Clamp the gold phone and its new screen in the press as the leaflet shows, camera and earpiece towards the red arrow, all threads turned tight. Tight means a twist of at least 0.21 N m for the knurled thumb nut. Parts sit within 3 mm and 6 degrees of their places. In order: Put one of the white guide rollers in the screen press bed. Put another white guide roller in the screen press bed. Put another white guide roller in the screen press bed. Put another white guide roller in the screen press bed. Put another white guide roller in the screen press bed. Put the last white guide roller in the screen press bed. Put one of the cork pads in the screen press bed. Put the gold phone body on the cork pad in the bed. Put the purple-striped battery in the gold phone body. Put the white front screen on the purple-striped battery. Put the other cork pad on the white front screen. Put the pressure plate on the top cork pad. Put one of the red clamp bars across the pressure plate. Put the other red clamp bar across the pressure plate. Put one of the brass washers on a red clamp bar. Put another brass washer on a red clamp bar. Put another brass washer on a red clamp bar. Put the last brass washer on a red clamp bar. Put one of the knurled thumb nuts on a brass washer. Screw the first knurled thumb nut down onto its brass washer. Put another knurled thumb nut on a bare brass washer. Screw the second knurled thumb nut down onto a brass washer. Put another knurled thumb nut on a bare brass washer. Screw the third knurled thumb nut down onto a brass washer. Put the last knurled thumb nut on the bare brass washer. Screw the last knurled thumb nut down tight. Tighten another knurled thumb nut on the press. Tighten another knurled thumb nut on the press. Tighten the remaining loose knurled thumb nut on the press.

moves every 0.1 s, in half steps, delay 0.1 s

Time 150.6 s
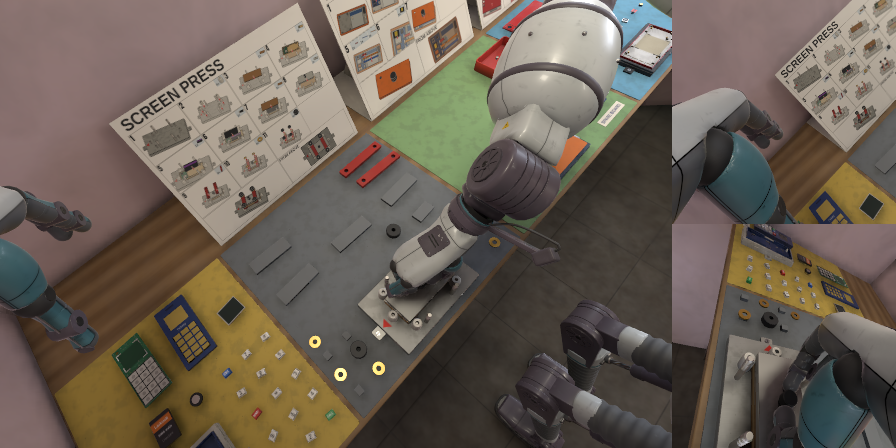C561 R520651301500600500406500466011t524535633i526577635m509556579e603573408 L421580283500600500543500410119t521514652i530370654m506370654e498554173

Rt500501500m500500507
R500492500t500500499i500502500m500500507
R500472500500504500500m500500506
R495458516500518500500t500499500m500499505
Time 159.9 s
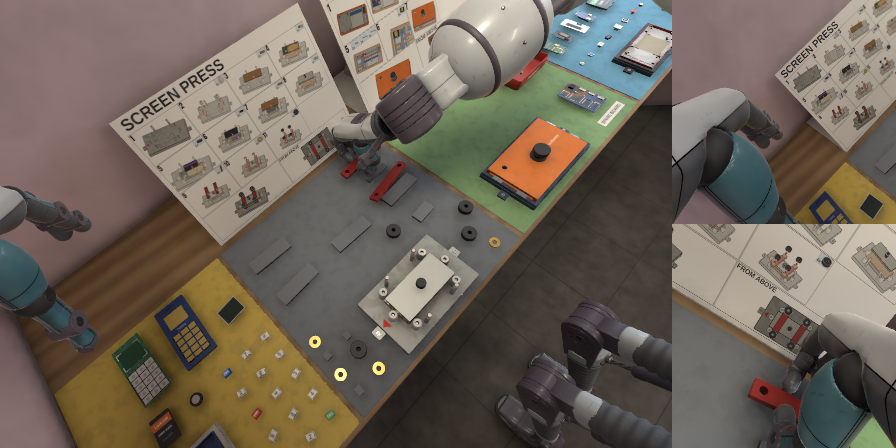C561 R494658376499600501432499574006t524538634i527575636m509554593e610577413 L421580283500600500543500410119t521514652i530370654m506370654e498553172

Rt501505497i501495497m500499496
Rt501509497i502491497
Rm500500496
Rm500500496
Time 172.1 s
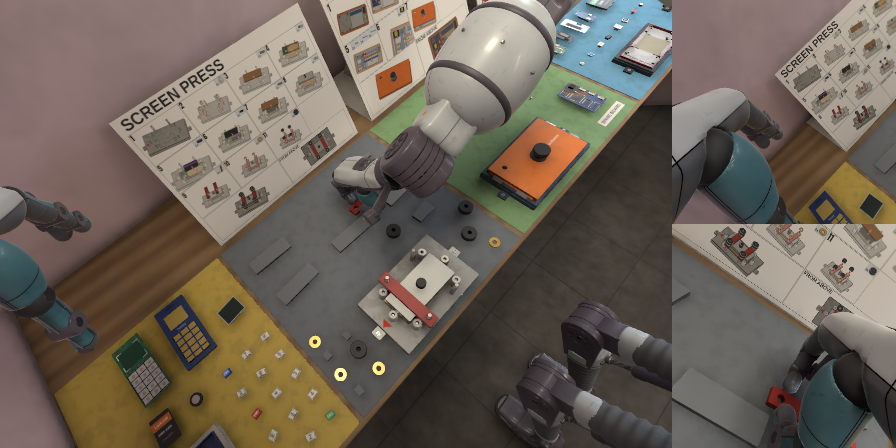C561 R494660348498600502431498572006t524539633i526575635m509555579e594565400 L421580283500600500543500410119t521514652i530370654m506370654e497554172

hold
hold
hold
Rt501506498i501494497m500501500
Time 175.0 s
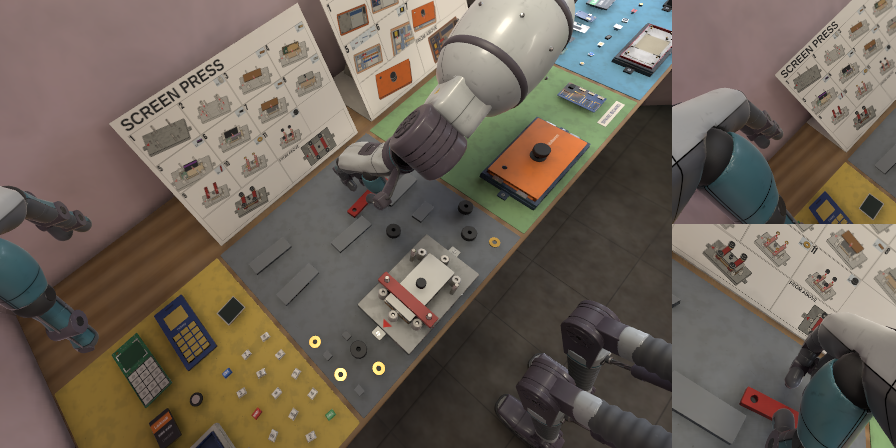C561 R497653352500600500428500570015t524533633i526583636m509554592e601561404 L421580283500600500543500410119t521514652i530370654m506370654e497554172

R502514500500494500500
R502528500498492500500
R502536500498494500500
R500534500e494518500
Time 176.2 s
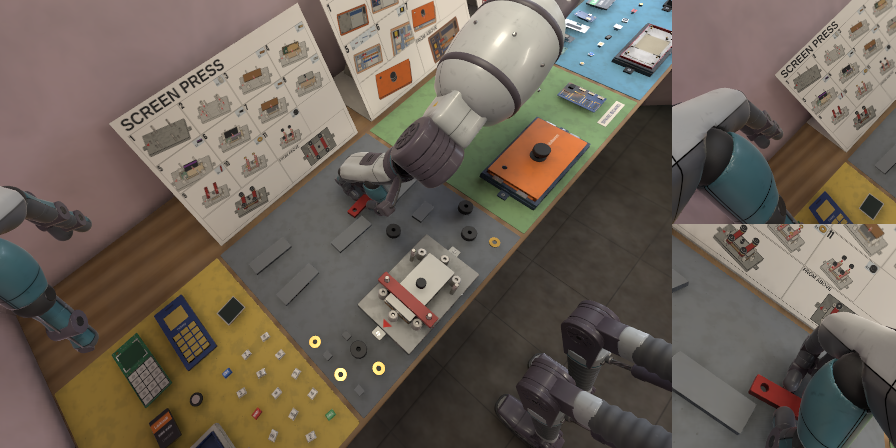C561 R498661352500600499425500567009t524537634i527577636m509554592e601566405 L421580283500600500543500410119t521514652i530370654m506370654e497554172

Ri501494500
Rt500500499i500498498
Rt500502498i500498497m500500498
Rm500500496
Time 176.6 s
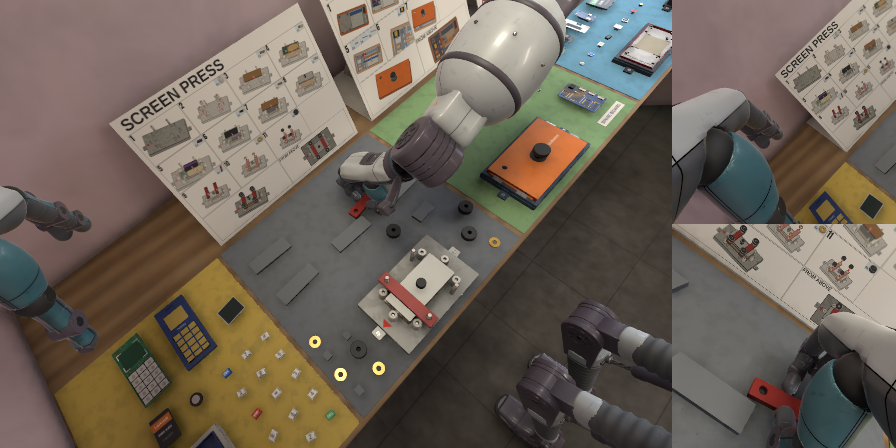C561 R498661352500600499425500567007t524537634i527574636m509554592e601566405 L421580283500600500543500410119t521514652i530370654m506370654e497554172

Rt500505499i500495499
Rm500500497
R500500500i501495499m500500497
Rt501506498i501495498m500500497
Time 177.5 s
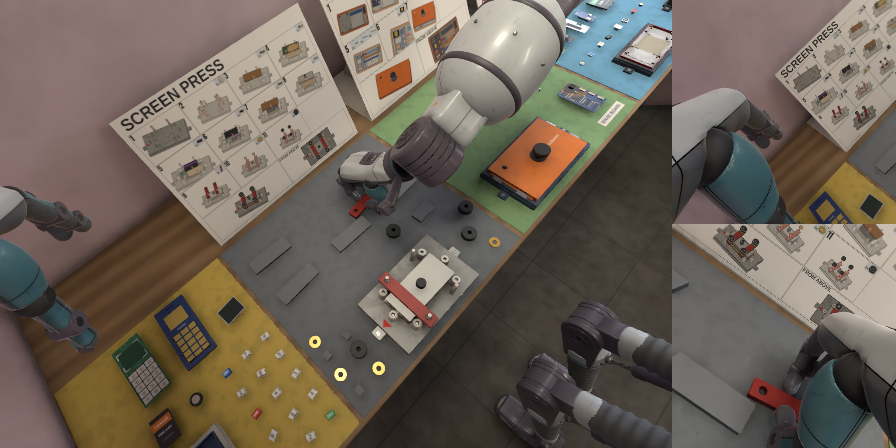C561 R498660352500600499425500567007t524537634i527574636m509554583e601566405 L421580283500600500543500410119t521514652i530370654m506370654e497554172

hold
Rt501510496i502491496m500500498
hold
R500500500
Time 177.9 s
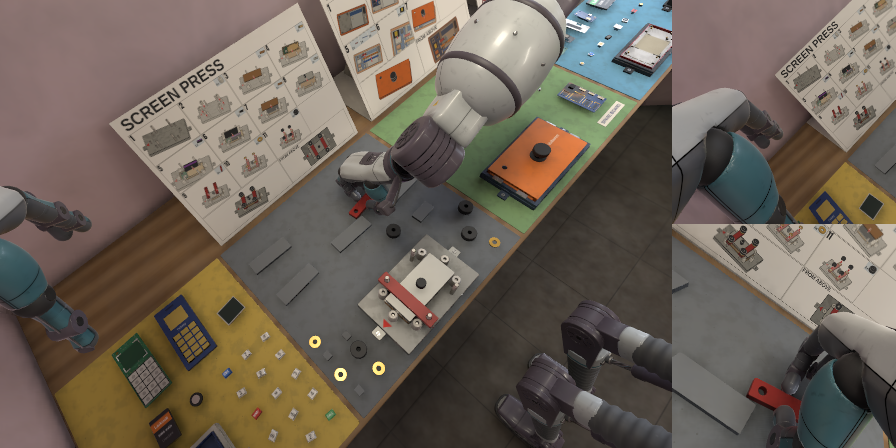C561 R498660352500600499425500567007t524537634i527573636m509555581e601566405 L421580283500600500543500410119t521514652i530370654m506370654e497554172

hold
Rm500501499
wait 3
R500478498500496500500
R502456496500488500500
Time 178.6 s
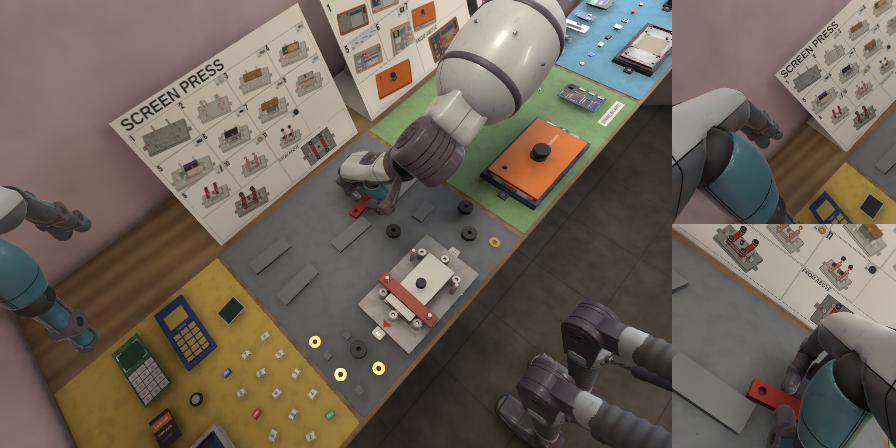C561 R498660352500600499426500567008t524537634i528573636m509556579e601566405 L421580283500600500543500410119t521514652i530370654m506370654e497554172

R509438485500466500500e537464515
R522438468498444500500e552462522
R541444441498430500500e558470527
R559456415496424500500e554474524
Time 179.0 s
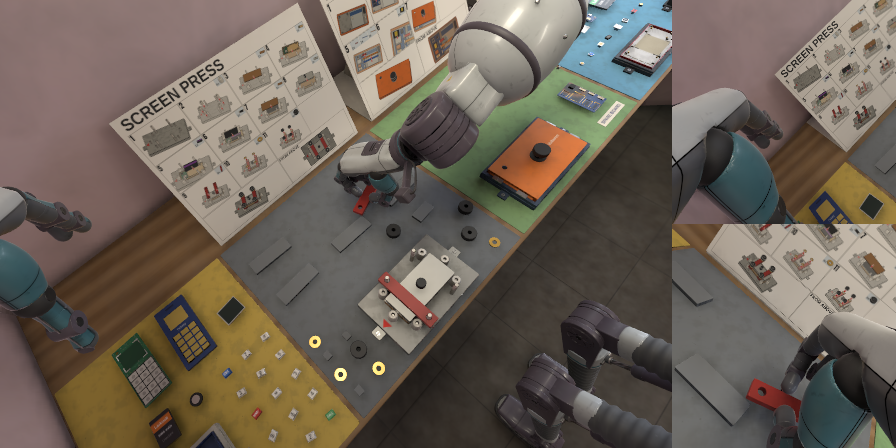C561 R500650349500600499412500548007t524537634i528573636m509556579e608559408 L421580283500600500543500410119t521514652i530370654m506370654e497554173

R570470396496420500500e541482517
R573482390496420500500e529490512
R575486388496422500500e519490507
R573486390496426498500e504488498
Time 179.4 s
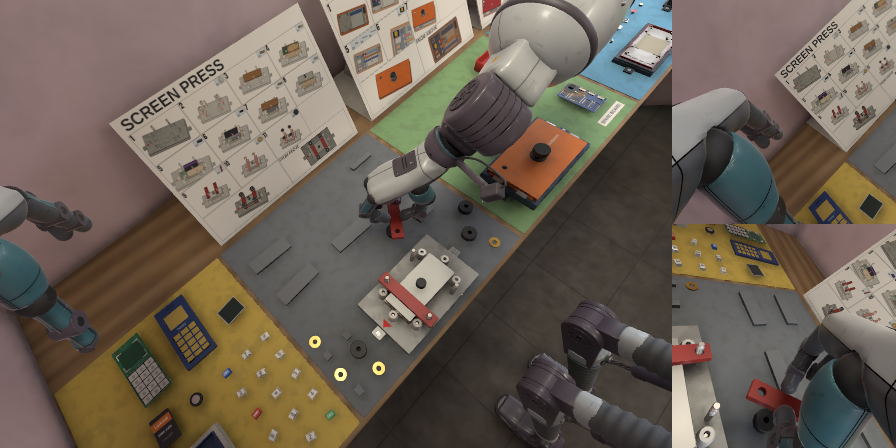C561 R515643326500600499401500487007t524537634i528573636m509556579e617554411 L421580283500600500543500410119t521514652i530370654m506370654e497554172

R570492396496428498500e494494494
R561500407496432498500e486504495
R541510441496444498500e486518499
R520518472496462498500e490528505
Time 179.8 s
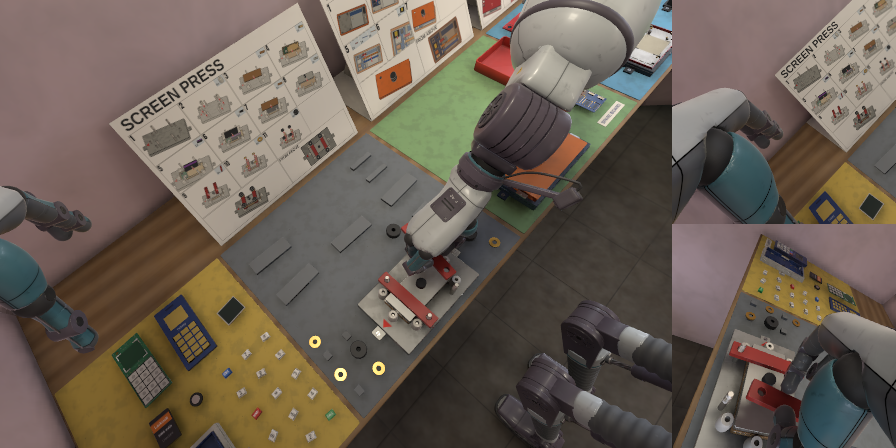C561 R527641307501600499416500445007t524537634i528573636m509556579e615553410 L421580283500600500543500410119t521514652i530370654m506370654e497554173

R506514494496480498500e494520502
Re498512502
hold
hold
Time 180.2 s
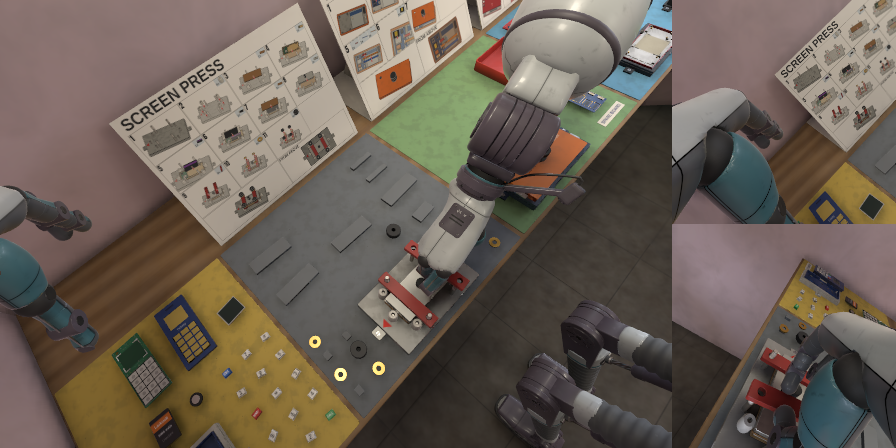C561 R530644304502600498428500431007t524537634i528573636m509556579e614556410 L421580283500600500543500410119t521514652i530370654m506370654e497554173

hold
R500502500500504500500
R500504500498508500500
R500506500498510500500
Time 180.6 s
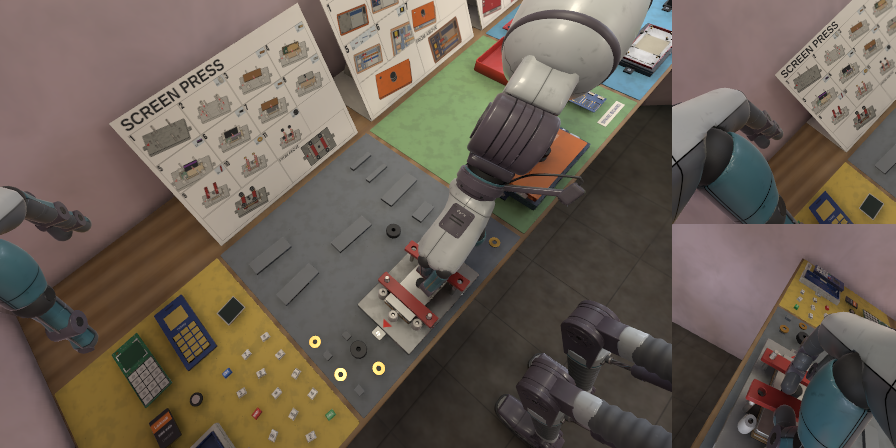C561 R530644304502600498427500432007t524537634i528573636m509556579e614556410 L421580283500600500543500410119t521514652i530370654m506370654e497554172

R500508500500508500500
R500510500
R500512500500502500500
R500512500
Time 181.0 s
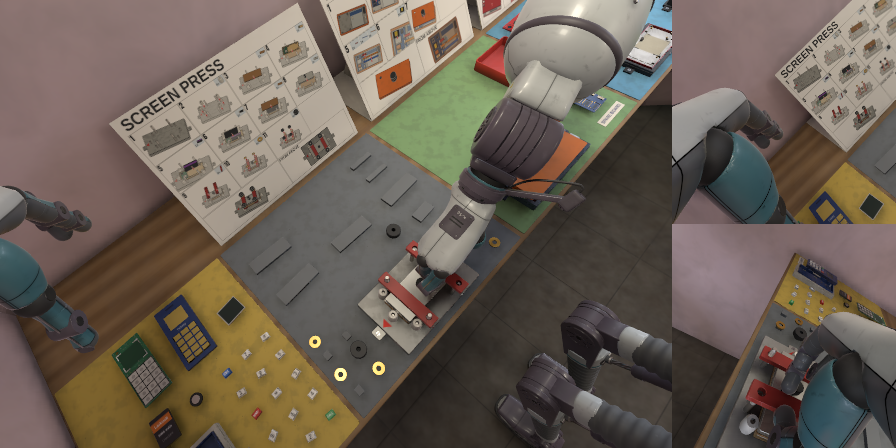C561 R530645304502600497423499436007t524537634i528573636m509556579e613557410 L421580283500600500543500410119t521514652i530370654m506370654e497554173

hold
Rt503509496
hold
hold
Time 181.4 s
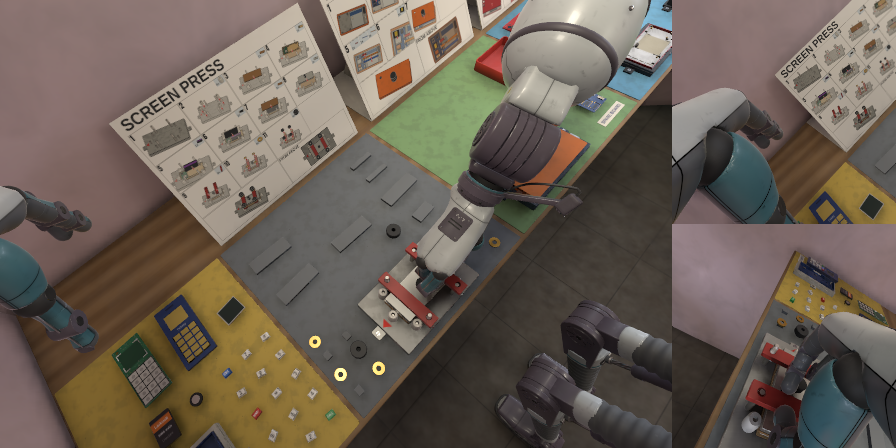C561 R530647304502600497423499436007t524537634i528573636m509556579e613558411 L421580283500600500543500410119t521514652i530370654m506370654e497554173

R500502500
R500506500
R500512500
R500512500
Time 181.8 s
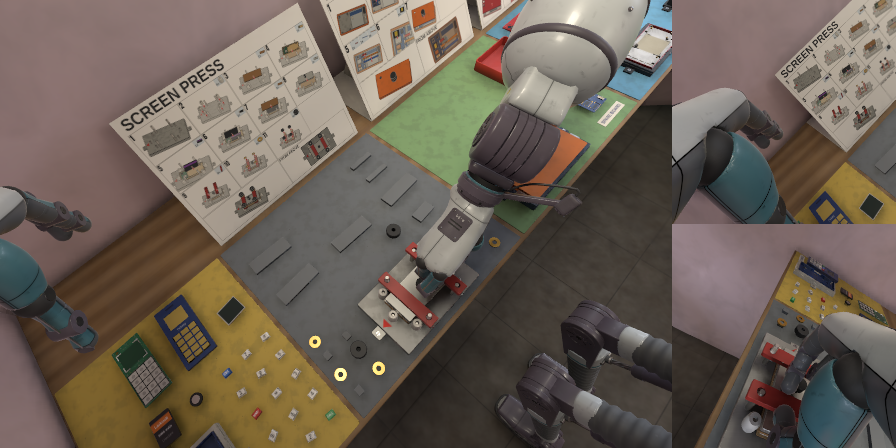C561 R530648304502600497423499436007t525537634i528573636m509556579e613558411 L421580283500600500543500410119t521514652i530370654m506370654e497554172

R500512500
R500512498
R500512498e496506500
R500498500
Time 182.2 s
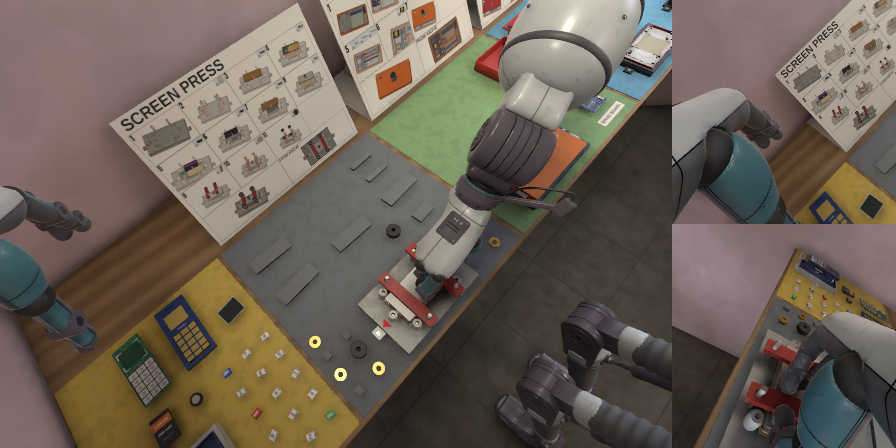C561 R530650304502600497423499436008t525537634i528573636m509556579e612560411 L421580283500600500543500410119t521514652i530370654m506370654e497554173

hold
hold
hold
hold
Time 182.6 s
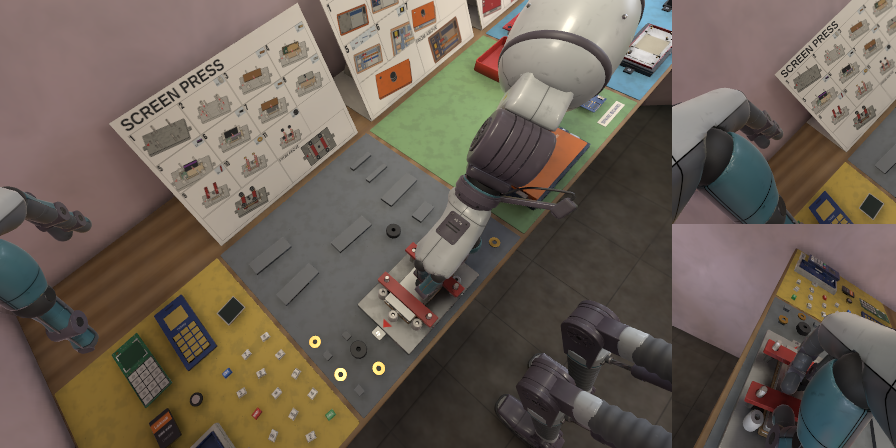C561 R530650304502600497423499436008t525537634i528573636m509556579e612560411 L421580283500600500543500410119t521514652i530370654m506370654e497554172

hold
Rt501506498i500495498
Rt500501500i500499500
Rt500499500i500501500
hold
Rt500498500i500502500
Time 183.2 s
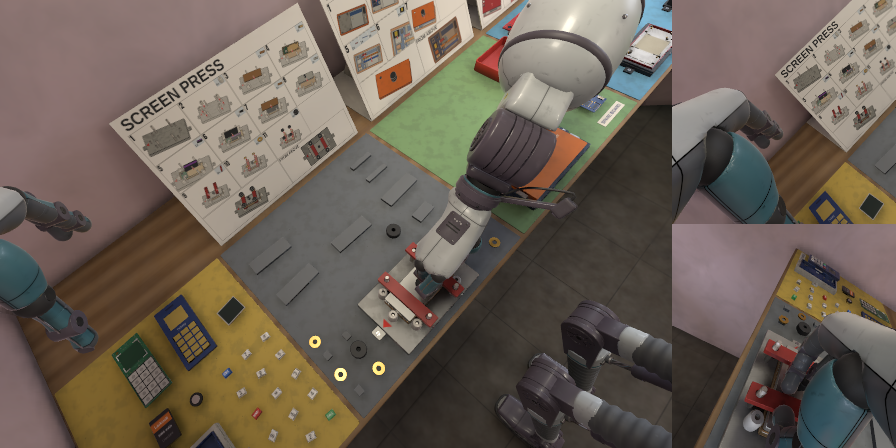C561 R530650304502600497423499436008t525537634i527573636m509556579e612560411 L421580283500600500543500410119t521514652i530370654m506370654e497554172

Rt500497500i499506500m500499505
Ri499507499m500498509
Rt499499500i499505499m500498509
Rt499501500m500500507
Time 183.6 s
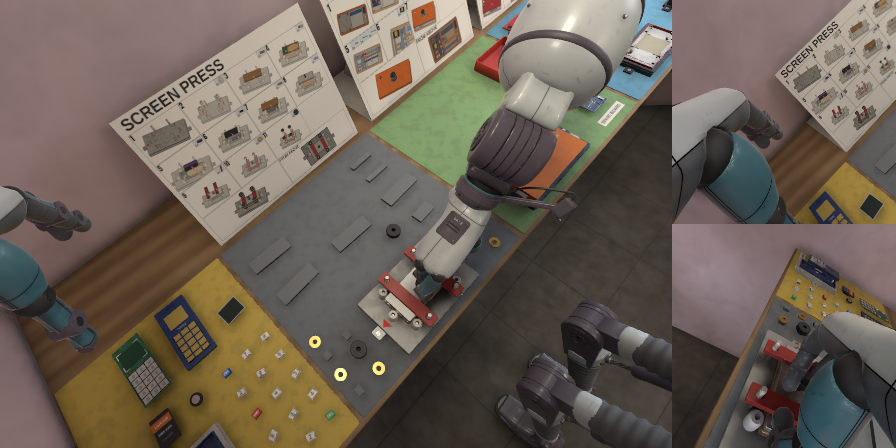C561 R530649304502600497423499436013t525534634i527579636m509555584e612560411 L421580283500600500543500410119t521514652i530370654m506370654e497554172

Rm500500505
R500494500i500501500
R500476500498502500500i499501500
R493466491500508500500
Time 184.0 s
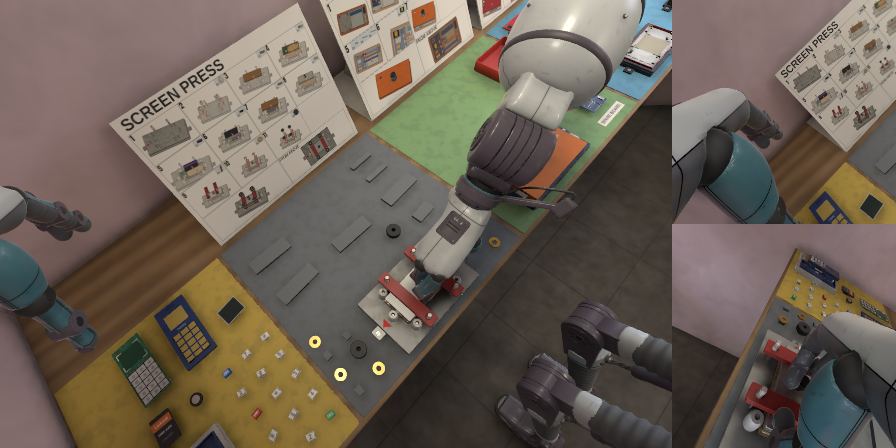C561 R530649304502600497423499436013t524535634i526581635m509554592e612559411 L421580283500600500543500410119t521514652i530370654m506370654e497554172

R477470468502522502500
R457484443502532500500
R438496421502532500500e406492433
R428506407502532500500e391500416
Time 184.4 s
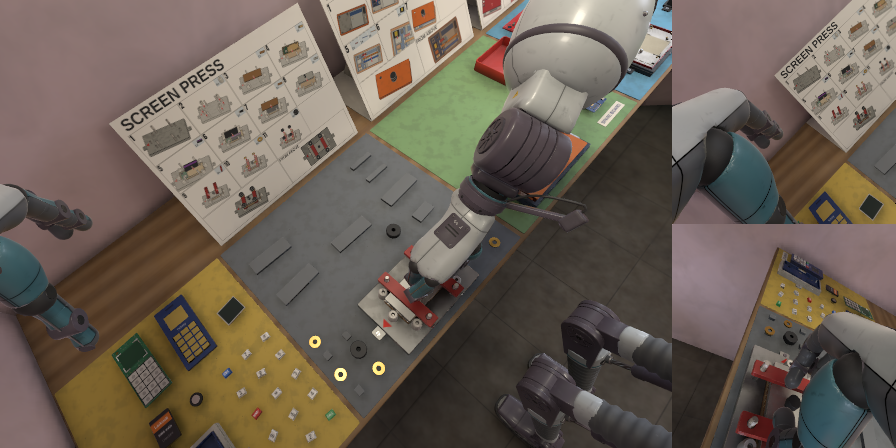C561 R525643298501600497415499447013t524535634i526582635m509554592e607556406 L421580283500600500543500410119t521514652i530370654m506370654e497554173

R426510404504532502500e388506405
R428514405504534504500e392536408
R431520409502534504500e399582422
R442528422502534504500e415618437
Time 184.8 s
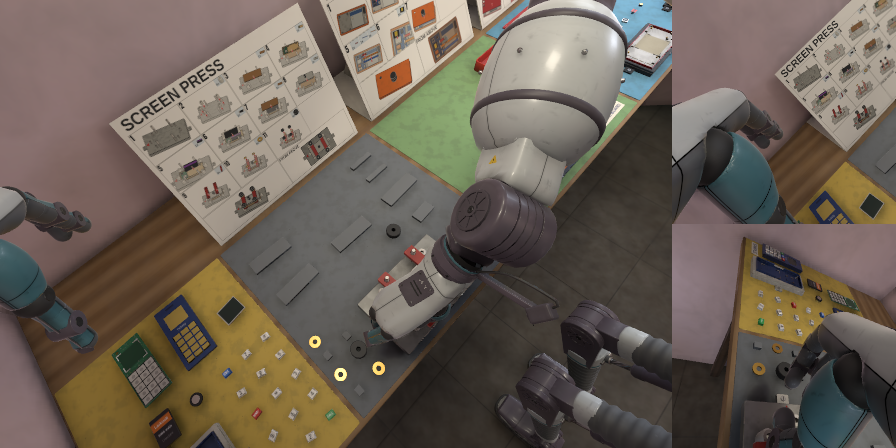C561 R508646276501600499404501471013t524535634i526582635m509554592e579563384 L421580283500600500543500410119t521514652i530370654m506370654e497554173

R462536449502532502500e438616451
R480532474502526504500e463584467
R493520491
hold
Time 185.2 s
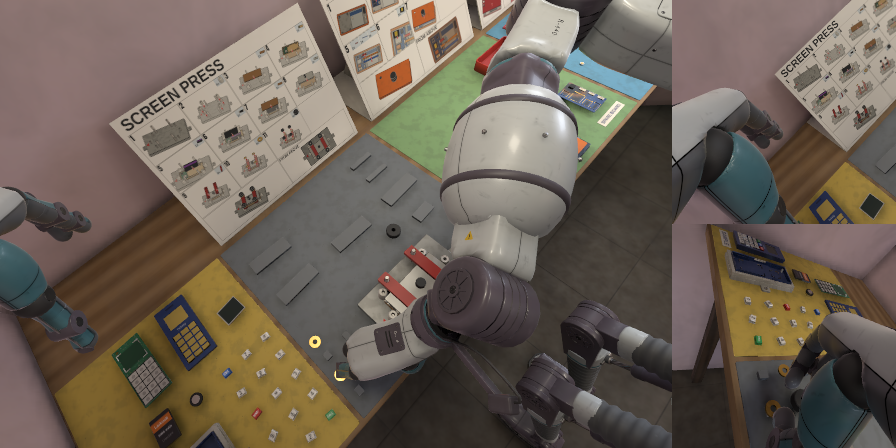C561 R501652267501600499401501490013t524535634i526582635m509554592e571579377 L421580283500600500543500410119t521514652i530370654m506370654e497554173

hold
R500502500500500500500
R498508500e498516498
R498522502502502498500e498544502
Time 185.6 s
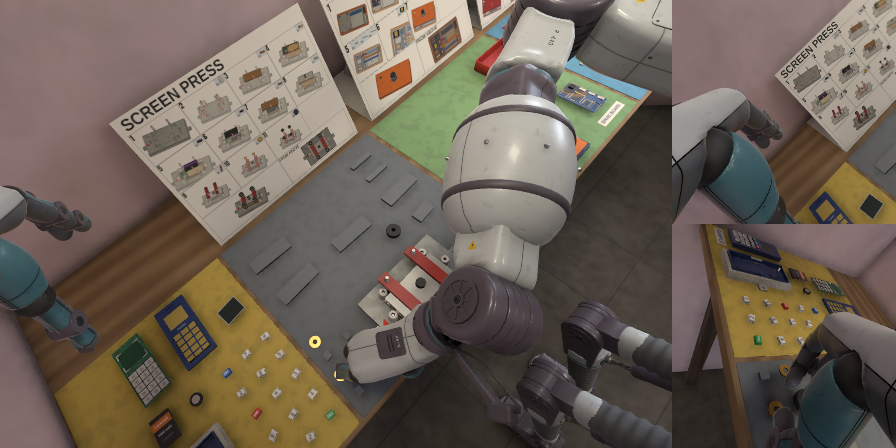C561 R501652267499600499400499492013t524535634i526582635m509554592e570582377 L421580283500600500543500410119t521514652i530370654m506370654e497554173

R500532502e498568500
R500536500502500498500e500580502
R500530500e502572500
R500518500
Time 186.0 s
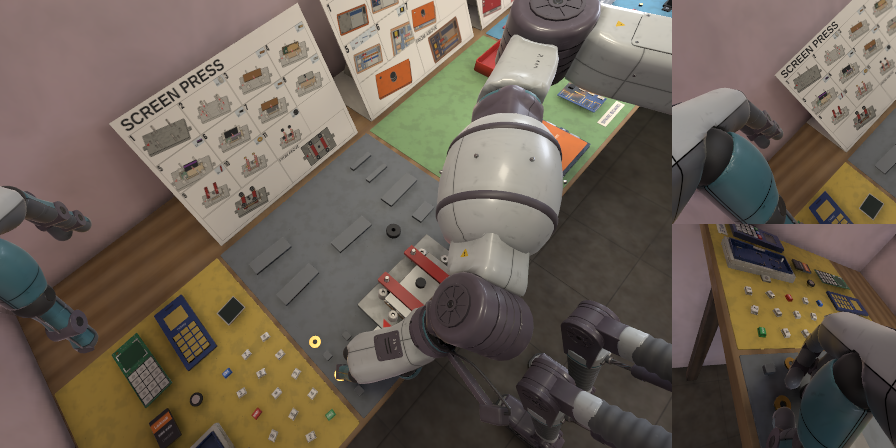C561 R501658267501600500400501492013t524535634i526582635m509554592e570593377 L421580283500600500543500410119t521514652i530370654m506370654e497554172

hold
hold
Rt500502500i500497500
Rt500505500i501495500
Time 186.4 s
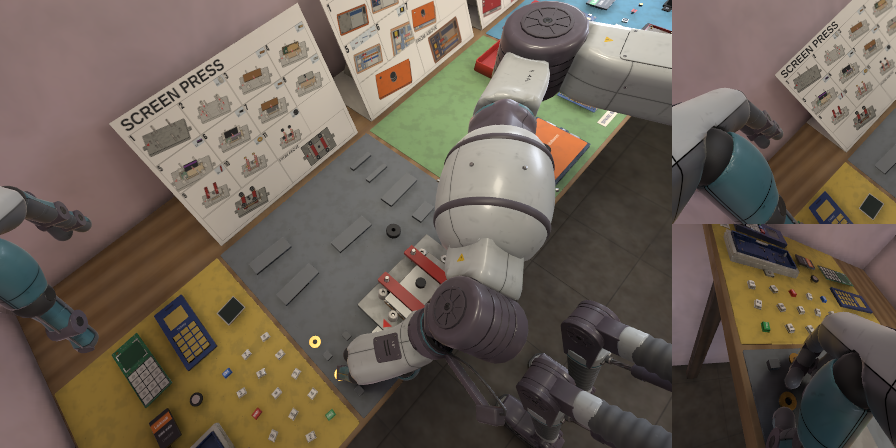C561 R501660267501600501400501492013t524535634i526582635m509554592e570598377 L421580283500600500543500410119t521514652i530370654m506370654e497554172

Ri501495500
Ri501495500
Ri500495500
Rt500501500i500495500
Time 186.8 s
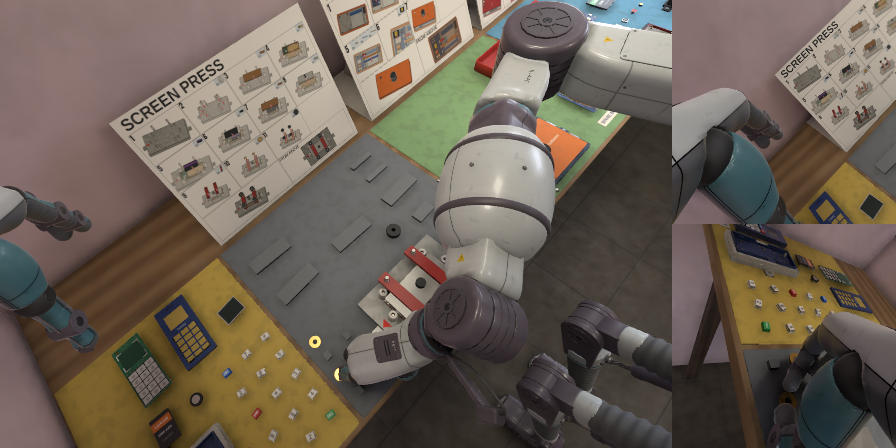C561 R501660267501600501400501492005t524540634i527576635m509554592e570598377 L421580283500600500543500410119t521514652i530370654m506370654e497554172

Rt500499499i500499499
Rt500502498i500498498m500500498
Rm500499496
Rt501504498i501496499
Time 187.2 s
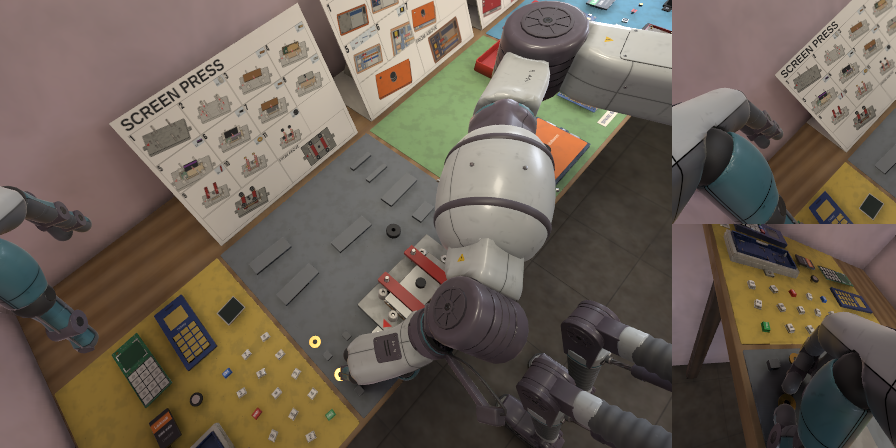C561 R501660267501600501400501492005t524539633i527574635m509554591e570598377 L421580283500600500543500410119t521514652i530370654m506370654e497554172

Rm500500496
Rt500504499m500500496
Rm500500496
R500492500m500500496e502508504
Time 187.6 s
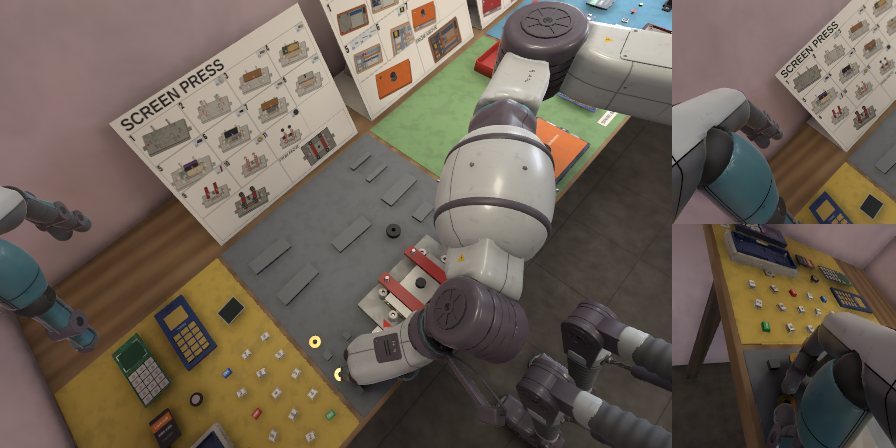C561 R501660267501600501400501492005t524539633i527574636m509554586e570598377 L421580283500600500543500410119t521514652i530370654m506370654e497554172

R500476502500496500500e504518504
R501460514500486500500t501504498m500501497e518522523
R506454546500466500500
R512454579498454500500
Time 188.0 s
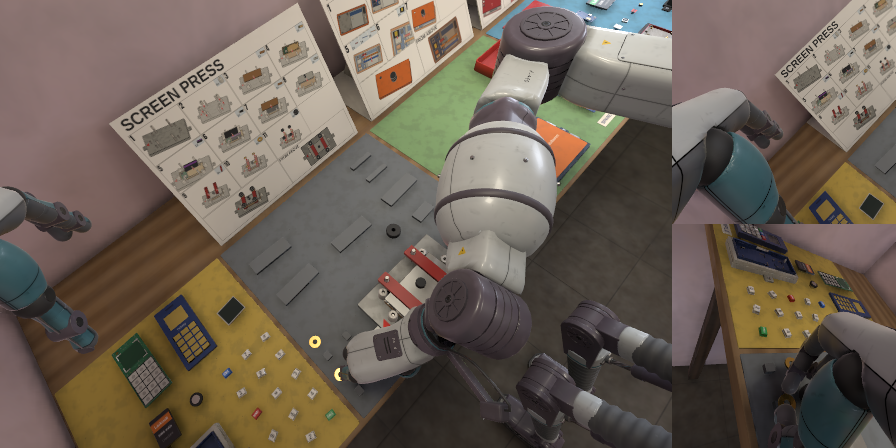C561 R501654269501600501401501485005t524539633i527574636m509554582e574600382 L421580283500600500543500410119t521514652i530370654m506370654e497554172

R517454607498454502500
R517460619498456500500
R517468619498452500500e597484591
R514480601496454500500
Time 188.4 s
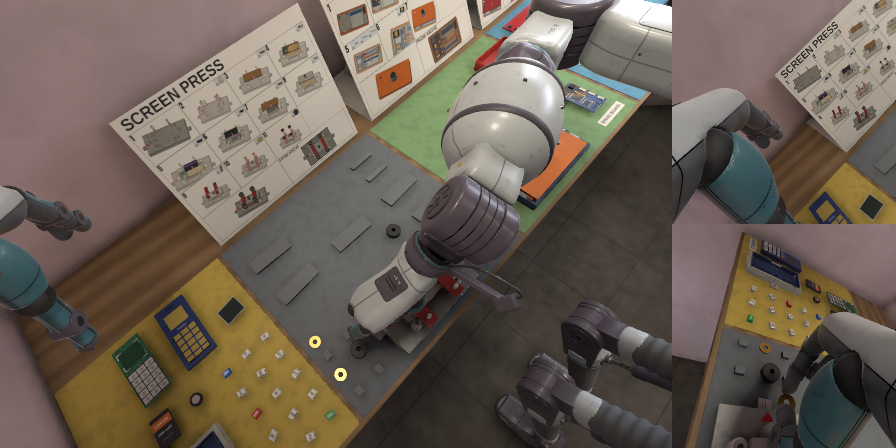C561 R505646291500600501412500453005t524539633i527574636m509555581e593597402 L421580283500600500543500410119t521514652i530370654m506370654e497554172

R507498564496462498500
R502512528498472498500
R499510508
hold
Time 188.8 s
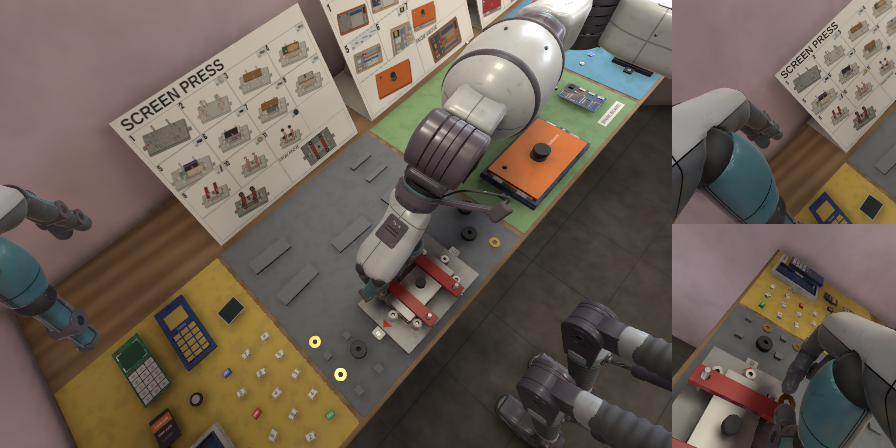C561 R506645302499600499425499433005t524539633i527574636m509555581e600599407 L421580283500600500543500410119t521514652i530370654m506370654e497554172

hold
hold
R500502500
R500508502498500500500
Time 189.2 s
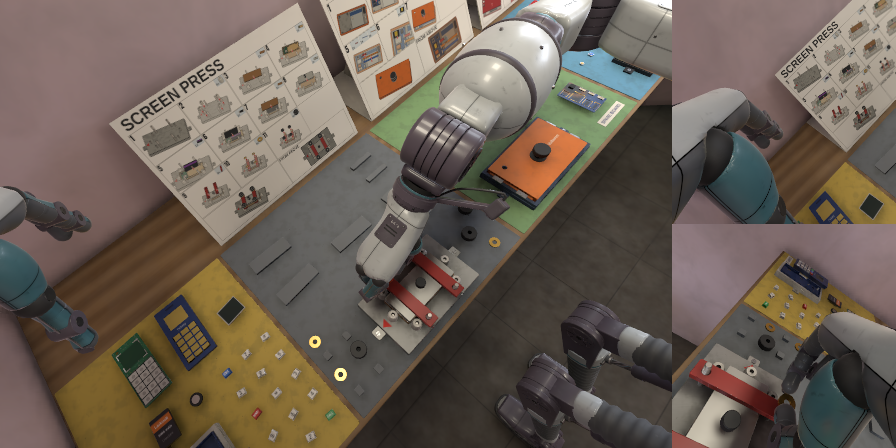C561 R506645302499600500426499432005t524539633i527574636m509555581e600599407 L421580283500600500543500410119t521514652i530370654m506370654e497554172

R500512502
R500512502
R500510500
R500500500
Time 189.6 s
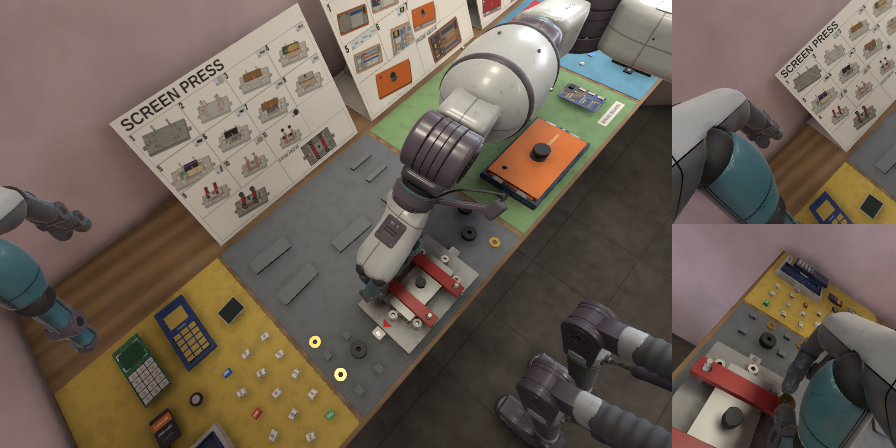C561 R506647303499600499426498432005t524539633i527574636m509555581e600601407 L421580283500600500543500410119t521514652i530370654m506370654e497554172

hold
hold
hold
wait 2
Rt501504499m500501500
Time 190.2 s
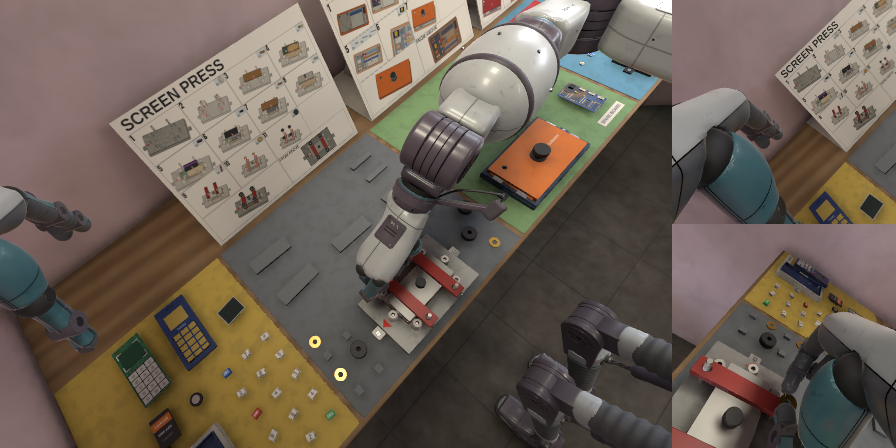C561 R506647303499600499426499432005t524539633i527573636m509555581e600601407 L421580283500600500543500410119t521514652i530370654m506370654e497554172

R500498500500500498500t501503500i500498499m500500501
R500498500499500492500m500500503
R498496500499500486500
R496496498498500480500m500500502
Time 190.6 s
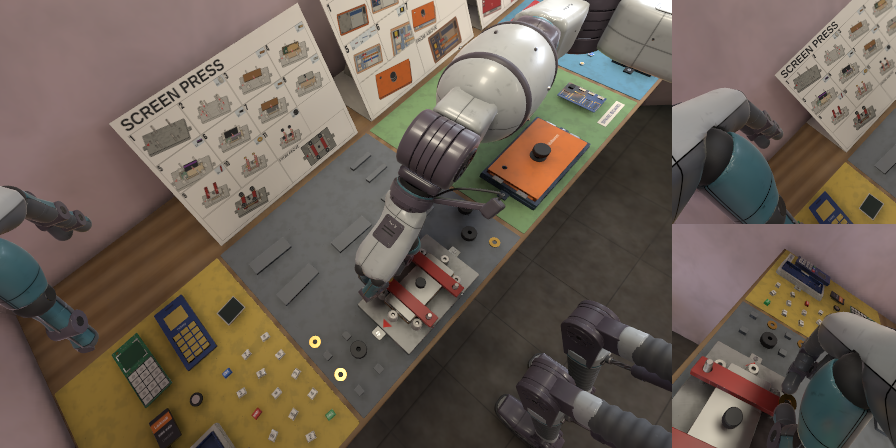C561 R507647303503600498426501432005t525539634i527573636m509555583e600600407 L421580283500600500543500410119t521514652i530370654m506370654e497554172

R496500500501500482500
R498506500
R500510500
R502512500
